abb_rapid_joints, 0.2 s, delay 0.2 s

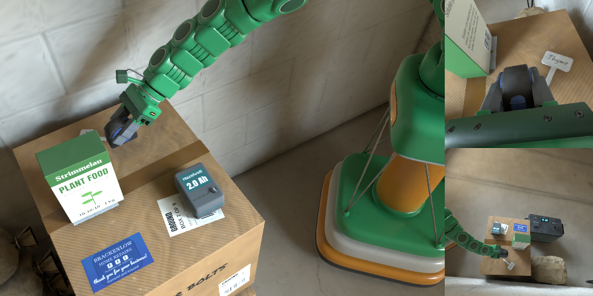R joints 14 18 -28 17 123 10 72, 845 383 845, 54 60 -59, 74 -67 1, 36. Camera 433 938 1608, 15 -60 -79, -97 -25 0
MoveAbsJ [13.8,18.4,-28.4,16.8,122.6,9.6,72.2], vmax, fine, tool0;
g_MoveTo 36.3;

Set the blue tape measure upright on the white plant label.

MoveAbsJ [12.8,18.3,-27.4,16.8,120.5,9.6,73.2], vmax, fine, tool0;
g_MoveTo 30.4;
